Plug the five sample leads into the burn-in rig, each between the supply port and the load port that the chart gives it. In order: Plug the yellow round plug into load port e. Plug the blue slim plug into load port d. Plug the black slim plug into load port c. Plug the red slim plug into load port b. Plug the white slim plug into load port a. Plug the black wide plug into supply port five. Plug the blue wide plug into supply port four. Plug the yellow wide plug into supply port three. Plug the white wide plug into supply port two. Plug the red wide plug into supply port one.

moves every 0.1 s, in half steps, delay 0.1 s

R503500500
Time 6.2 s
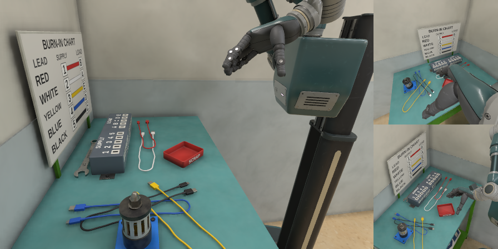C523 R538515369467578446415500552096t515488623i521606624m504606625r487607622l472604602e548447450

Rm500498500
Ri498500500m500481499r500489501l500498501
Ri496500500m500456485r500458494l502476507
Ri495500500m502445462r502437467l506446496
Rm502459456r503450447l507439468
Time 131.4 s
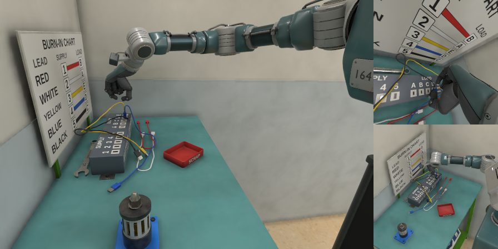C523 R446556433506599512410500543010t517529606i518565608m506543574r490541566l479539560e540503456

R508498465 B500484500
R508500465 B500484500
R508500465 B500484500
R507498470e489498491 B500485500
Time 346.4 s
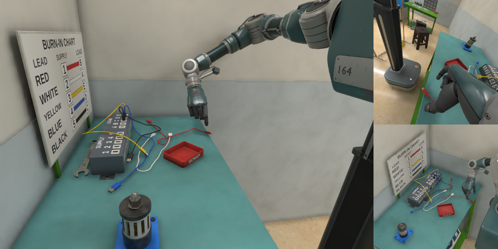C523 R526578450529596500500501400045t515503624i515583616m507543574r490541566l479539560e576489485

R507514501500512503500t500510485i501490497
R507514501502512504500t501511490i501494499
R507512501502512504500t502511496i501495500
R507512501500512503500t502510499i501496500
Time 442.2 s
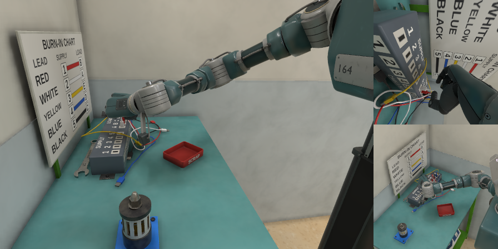C523 R451564417486556581401490490012t517528606i517566608m506543573r490541564l478540558e532530445

R521484484464512496500r500499501
R525490482464510496500
R527492481464510496500l501499501
R527494481464512499500
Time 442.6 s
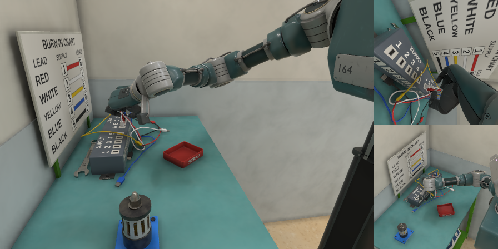C523 R457562413495578562400492502011t517528606i517566608m506543574r490540566l478540559e534530448

R527498481464512499500
R527500481463512500500
R529498480465512502500e519504518
R529498480465512502500
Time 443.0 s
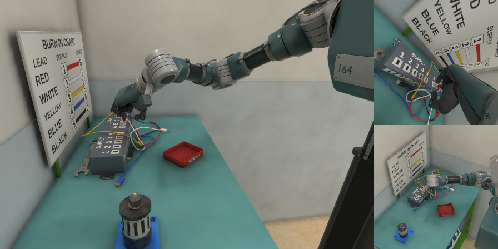C523 R462563409499591542401494511011t517528606i517566608m506543574r490540566l479539560e537531450

R527498481465512502500
R527500481465512505500
R528500479465512505500
R529500480465512505500
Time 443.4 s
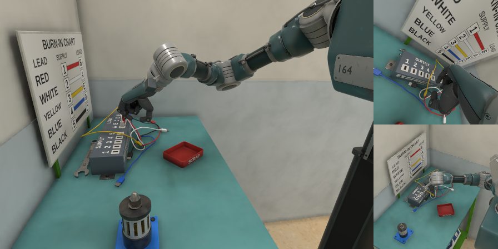C523 R467563404499598518402495521011t517528606i517566608m506543574r490540566l479539560e542533454

R527498481465512507500
R525502482465514507500
R525504482465514507500
R524508484467514509500
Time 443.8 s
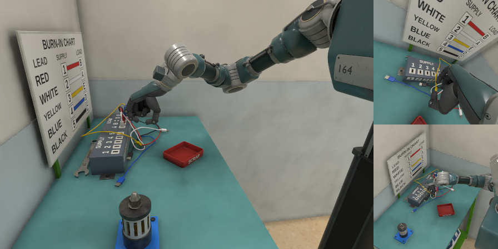C523 R472563399495600492405498531011t517528606i517566608m506543574r490540566l479539560e549536457

R523510485468512510500e546508523
R519514487470512511500e546506520
R516516490473512511500
R511522493481508507500
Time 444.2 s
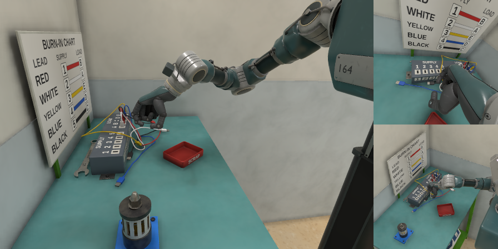C523 R476566395487595471408499540011t517528606i517566608m506543574r490540566l479539560e558538461

R505522497488504505500
R501514498
hold
R503500497500500500500
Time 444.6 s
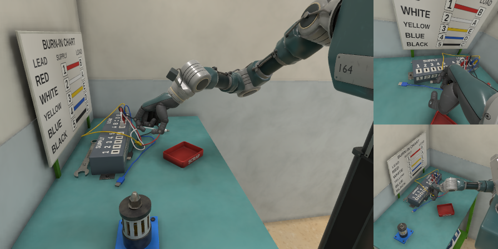C523 R477569395483592464409500542011t517528606i517566608m506543574r490540566l479539560e564540462

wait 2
R503498500
R501494498501496498500t500501500i500499500
R498490499504486498500t501505498i501495498m500500498r500500499l500500499
R494488501507476498500t500502499i500499499m499500500r499500500l500500499
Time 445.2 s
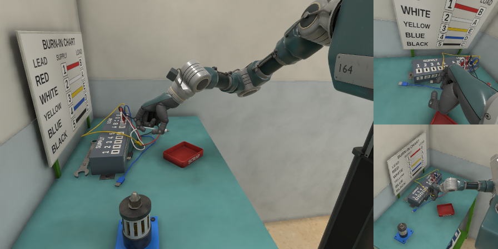C523 R477569395484592464408500540011t517529606i517566608m506543574r490540566l479539560e563539463

R492490504508468499500t501505498i501495498m500500498r500500498l500500498
R488490505510464498500t500499501i500500501m500500501r500500501l500500501
R488490505511462499500t500502499i500496499m500500499r500500499l500500499
R485492506510462501500t499497501i499502501m500500502r500500501l500500501
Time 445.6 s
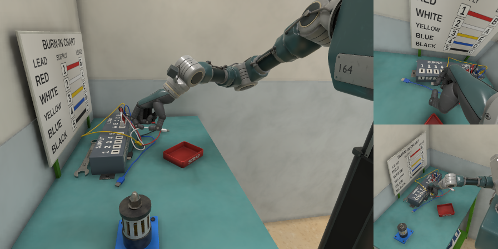C523 R475568396493594467402500521005t518533605i518562606m506543573r490540565l479539558e561534466

R485494506510462501500i500502501
R482496506510462501500
R482496506512462502500t500499501i500501501
R484496507510464503500
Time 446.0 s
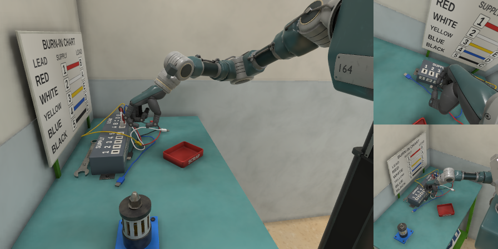C523 R471567398503597474401500490008t517530606i518564607m506543574r490540566l479539559e556528467

R484496507510464503500
R484498507510462503500
R482498506512462505500
R482498506510462506500
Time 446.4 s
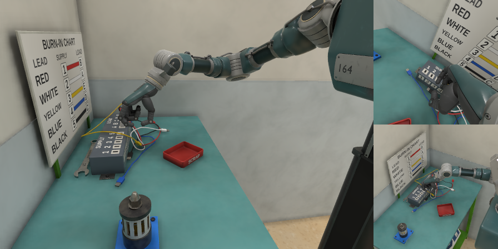C523 R467567400507598483407500463009t517530607i518564608m506543575r490540566l479539559e552526466

R482498506509462508500
R482500506508464506500
R484498507509464508500
R484498507509462508500
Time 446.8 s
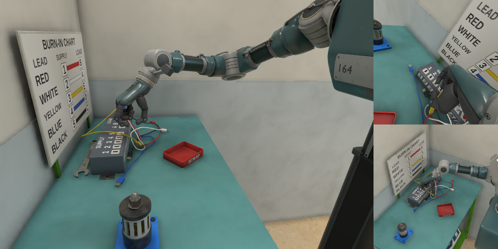C523 R463567402506599491420500440009t517530607i518564608m506543575r490540566l479539559e548525464

R485498506509462508500
R483498504508462509500
R483498504507464511500
R485500506507464511500
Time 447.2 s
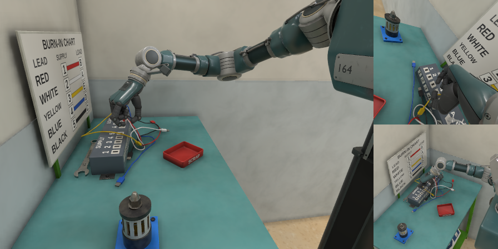C523 R459567404502600498437500422009t517530607i518564608m506543575r490540566l479539559e544525461

R486500507507462511500
R485500506505462509500
R485500506505462509500
R488504505504464511500
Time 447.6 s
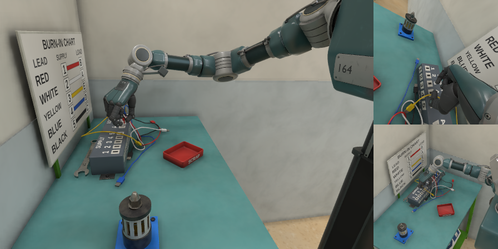C523 R455567405495600501461500408009t517530607i518564608m506543575r490540566l479539559e540525457

R489506504504464511500
R489506504503464513500
R492506501501466511500
R496510502501472508500
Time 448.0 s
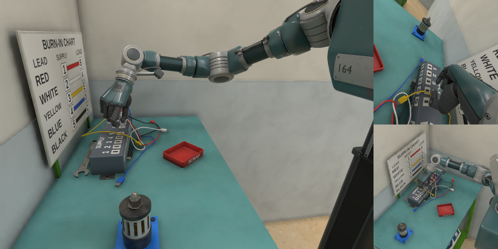C523 R451568407486599501490500401009t517530607i518564608m506543575r490540566l479539559e535526452

R500512500502480507500
R503512500502490504500
R504506498502496501500
hold
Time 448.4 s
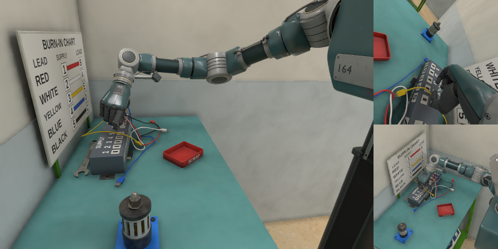C523 R451570407483598499502500400009t517530607i518564608m506543575r490540566l479539559e534526450

R501498498500500500500
hold
hold
R507506501t500502499i500498499
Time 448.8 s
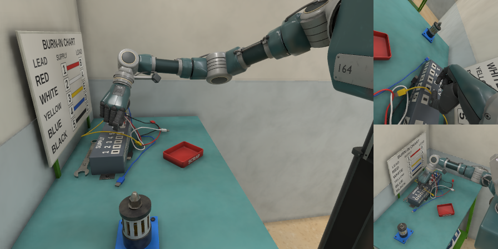C523 R451571407483598499503500400009t517530607i518564608m506543575r490540566l479539559e534526450

R513514503t501505498i501495498m500500498r500500499l500500499
R515518504t500502499i500498499m500500499r500501500l501500500
R512518505t500505498i500496498m500500498r500501498l501500499
R509516502t500499501i500500501m500500501r500500501l500500501
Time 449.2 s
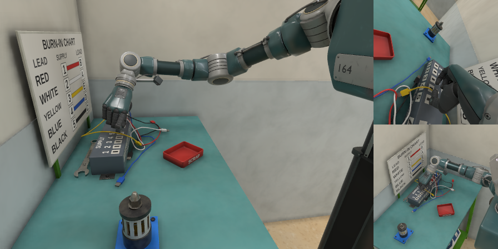C523 R452573408483598499503500400004t518533605i518561607m506543573r490540565l479539559e535527451

R507512501i500501501
R506508499l500500501
R504508498
R501508498
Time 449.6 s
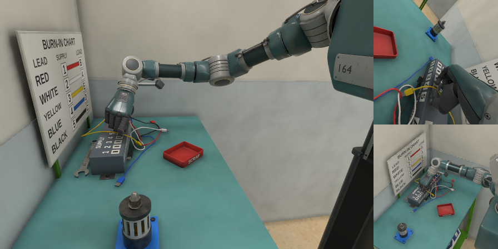C523 R453576408483598499503500400005t518533606i518561607m506543574r490540566l478539560e536528452

R501508498
hold
R504500498
hold
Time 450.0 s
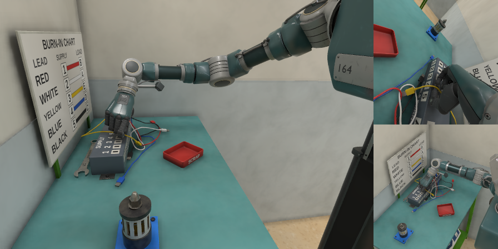C523 R453578408483598499503500400005t518532606i518562607m506543574r490540566l479539560e536529451

hold
Rt500502500i500498500
Rt500505500i500496500
Ri500496500
Ri501495500
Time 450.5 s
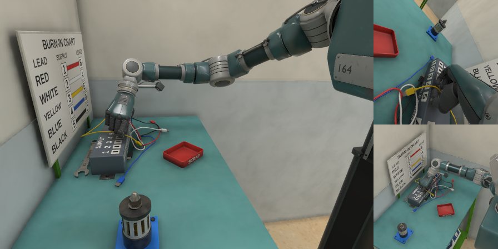C523 R453578408483598499503500400000t518536606i518559608m506543574r490540566l479539560e536529451

Ri501495500
Ri501495500
Rt500501500i500495500
Rt500502500i500496500
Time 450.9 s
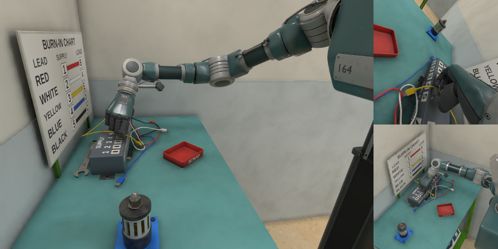C523 R453578408483598499503500400000t518537606i519553608m506543574r490540566l479539560e536529451

Rt500504500i501496499
Ri501496499
Rt500505499
Rt500502498i500497498
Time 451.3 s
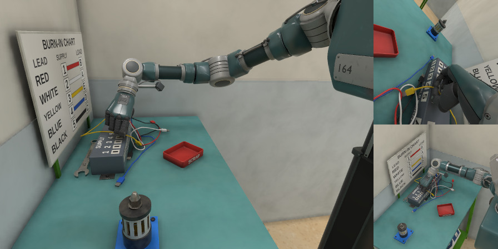C523 R453578408483598499503500400000t518539607i520552609m506543574r490540566l479539560e536529451

Rt500506497i501494496m500500498r500500498l500500498
Rt500509495i501491494m500500497r500500497l501500497
Rt501509495m500500497
Rm500500497r500500497l501501497
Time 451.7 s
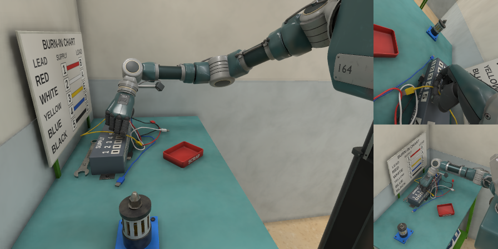C523 R453578408483598499503500400000t519539607i522551609m506543571r490540564l479539557e536529451

Rm500500497r500500497
Rt499511493i499490493m500500497r500500497l500500498
R501494498t500515491i500487490m500500497r500500497l500500498
R501490498t501515490m500500497l500500498
